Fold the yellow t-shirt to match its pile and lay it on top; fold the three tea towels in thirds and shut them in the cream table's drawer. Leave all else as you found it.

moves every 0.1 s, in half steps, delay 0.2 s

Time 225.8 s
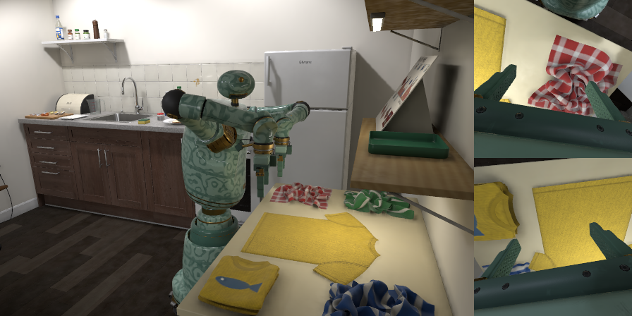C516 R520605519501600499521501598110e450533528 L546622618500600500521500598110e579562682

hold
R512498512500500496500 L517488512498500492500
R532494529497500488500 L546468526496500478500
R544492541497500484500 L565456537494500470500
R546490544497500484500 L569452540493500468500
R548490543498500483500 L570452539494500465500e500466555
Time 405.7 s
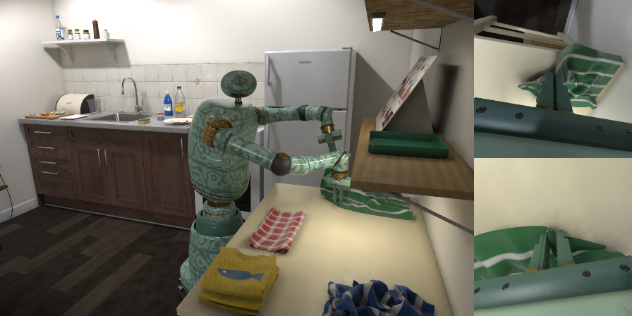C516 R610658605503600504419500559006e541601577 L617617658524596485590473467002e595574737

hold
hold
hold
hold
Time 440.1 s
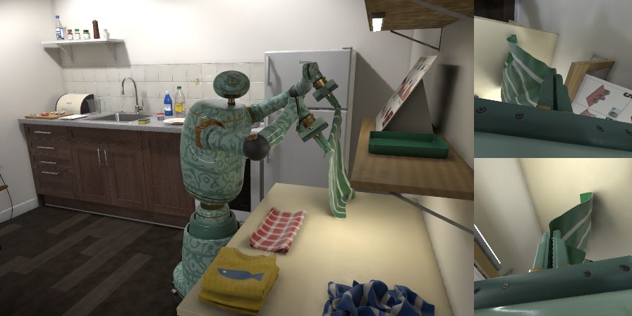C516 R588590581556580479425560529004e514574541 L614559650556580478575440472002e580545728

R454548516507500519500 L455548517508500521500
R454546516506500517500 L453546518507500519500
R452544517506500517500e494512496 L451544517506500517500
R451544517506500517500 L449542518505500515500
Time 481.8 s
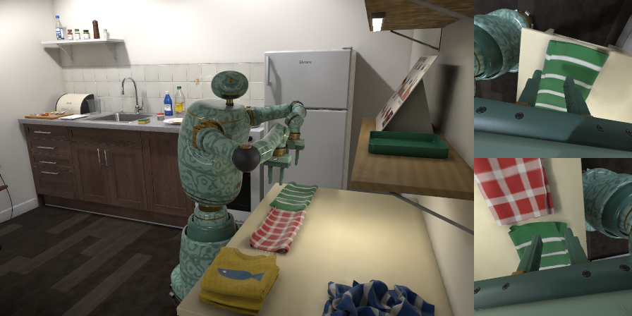C516 R538627592497600501406496535036e505581528 L565627662496600501593504465036e581568733

B501455500
B501450500
B502446499
B502441499
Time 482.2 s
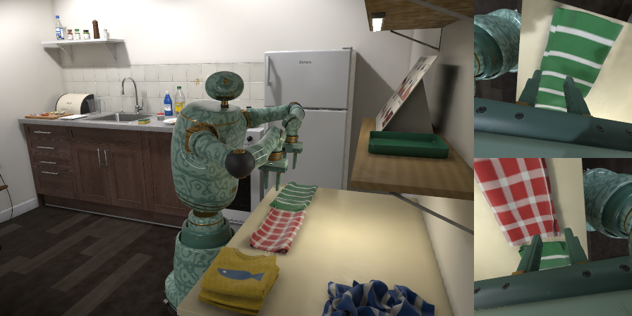C516 R532627574497600502406496535036e497581507 L558627644496600501593504464036e573568712

B502439500
B502437500
B502434499
B502432499
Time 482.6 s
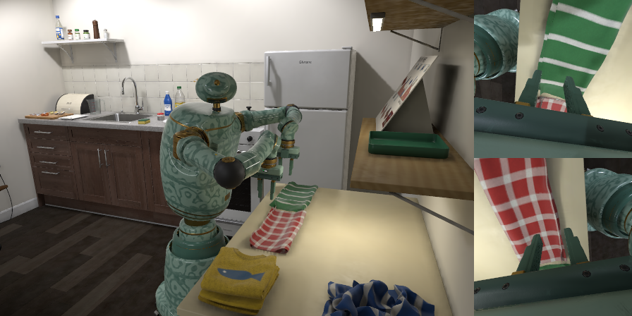C516 R523628550497600502407496535036e489581483 L550627619496600501593504464036e565568687

B502431499
B502430500
B502430500
B502431499
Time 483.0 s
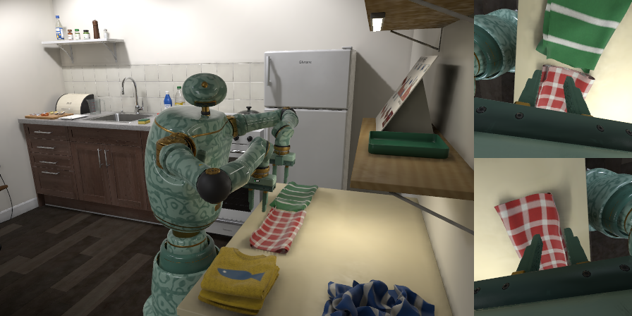C516 R514627522497600502407496536036e479581455 L540627591496600501593504464036e556568659

B502431499
B502432499
B503432500
B502436499
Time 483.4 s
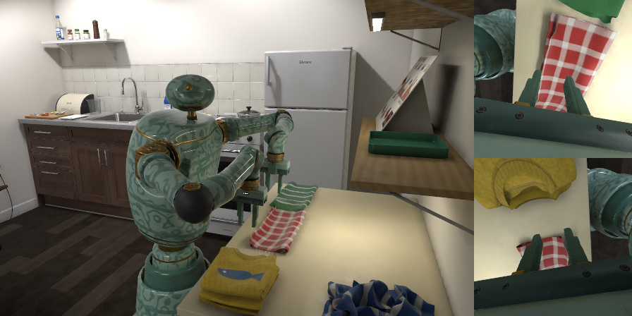C516 R504627494497600502407496536036e469581426 L531627563496600501593504464036e546568630

B502438499
B502440500
B502445500
B501448499
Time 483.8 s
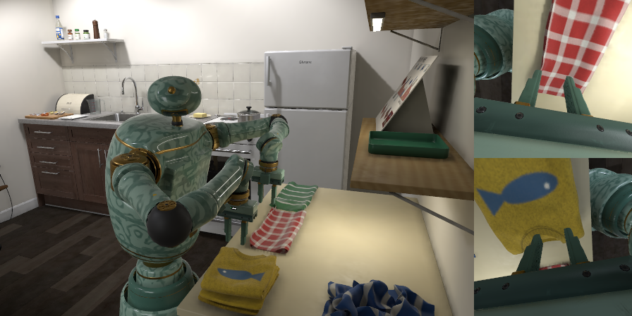C516 R495627468497600502407496536036e460581401 L522627537496600501593504464036e538568605

B501452499
B501457500
B501462500
B501467500
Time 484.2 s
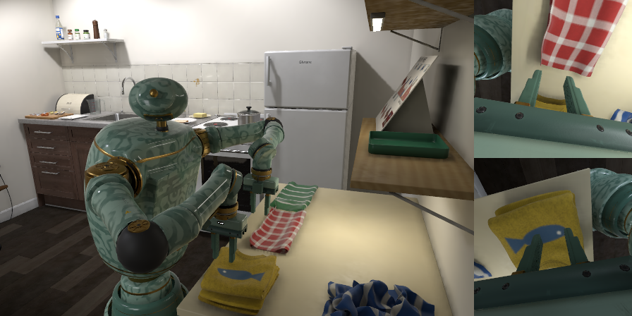C516 R487627447497600502407496536036e453581382 L514627517497600501593504464036e531568585

B501473500
B501478500
B501484500
B501490500
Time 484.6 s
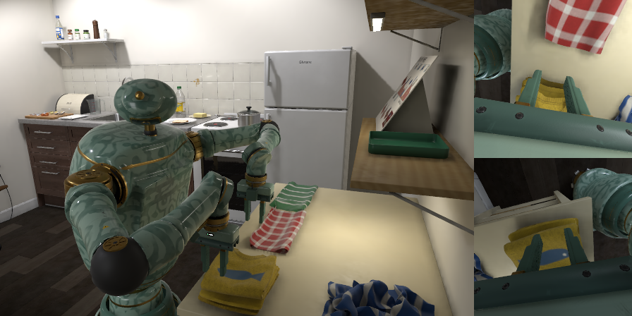C516 R483628434497600502407496536036e449581370 L510627504497600501593504464036e527568574

B500495499
hold
hold
hold
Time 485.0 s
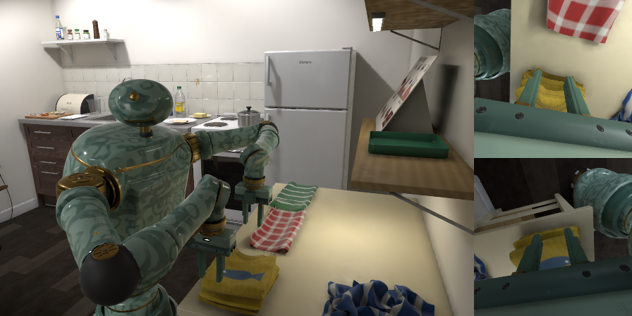C516 R482628431497600502407496536036e448581368 L509627500496600501593504463036e526568571

hold
R533500490502500499500 L530500483497500499500
R568500480505500496500 L561500466496500500500
R590502474506500495500 L578502455494500501500
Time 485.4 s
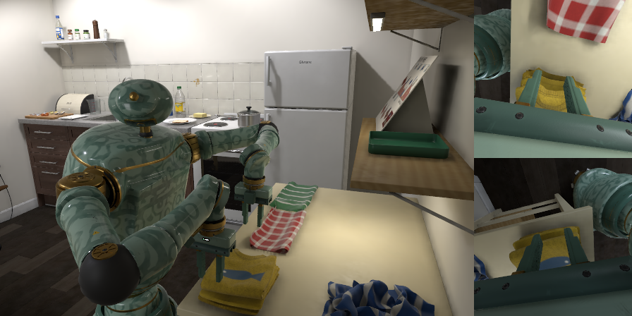C516 R482627431497600502407496536036e448581368 L510627500496600501593504463036e526568571

R591502473506500495500 L580502454493498499500
R591500476505500496500 L578502455492498497500
R589502477504500494500 L580502454492500497500
R591504478505500493500e528524526 L579506452493500499500
